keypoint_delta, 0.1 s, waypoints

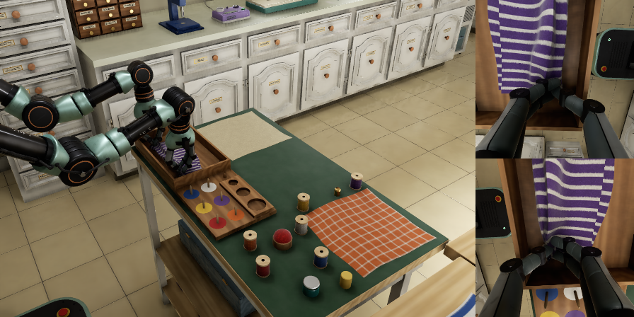R -192 782 1123, -7 99 12, 85 0 53, 0, tips 0 -10 146, 12 2 146, -12 3 146. L -301 781 1275, 7 99 -12, -85 0 -53, 0, tips 0 3 144, 12 0 146, -12 -7 146. Base. Camera 827, -1 56 83, 100 2 0

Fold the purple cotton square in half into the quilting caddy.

R501500501469499480529499518t500483499i500525500m500523500 L501500499474500485526500518t500522501i500477501m500483501 B501500500
